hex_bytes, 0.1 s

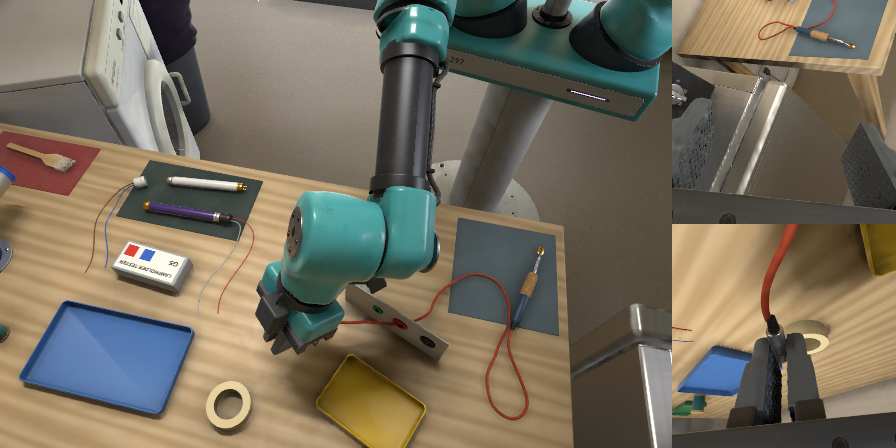R -73 544 180, -34 91 -23, 57 1 -82, 9. L 556 422 358, -79 45 -41, -6 62 79, 94. Camera 628, -1 84 54, 100 1 0

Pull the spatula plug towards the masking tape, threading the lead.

76C73587A8487CF89AFFF8018008017FF801800000
